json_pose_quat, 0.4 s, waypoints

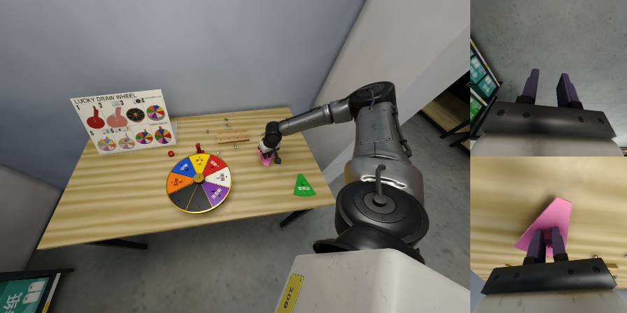R 321 -535 52, 1 0 -100, 53 85 0, 15. L 360 330 187, 0 0 -100, -86 -51 0, 34. Base. Head -56 57. Camera 199 -59 737, 31 -46 -83, -83 -56 0
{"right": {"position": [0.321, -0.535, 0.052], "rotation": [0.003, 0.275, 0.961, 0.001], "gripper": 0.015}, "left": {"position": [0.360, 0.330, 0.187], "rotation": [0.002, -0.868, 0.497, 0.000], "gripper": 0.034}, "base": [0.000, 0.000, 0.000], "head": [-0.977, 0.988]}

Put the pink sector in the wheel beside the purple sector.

{"right": {"position": [0.350, -0.458, 0.079], "rotation": [0.002, 0.555, 0.832, 0.001], "gripper": 0.009}}
